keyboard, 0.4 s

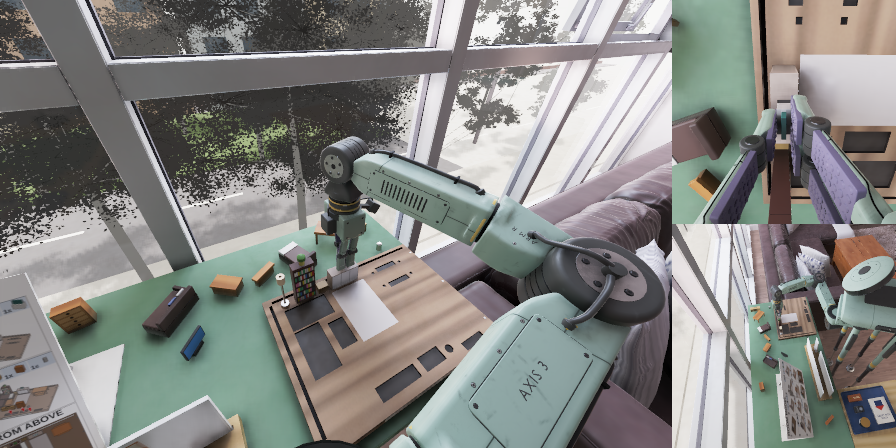R 16 429 430, 0 100 0, 49 0 -87, 11. Base. Head -4 37. Camera 531, 0 60 80, 100 0 0

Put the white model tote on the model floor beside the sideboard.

> f3 s1 x11
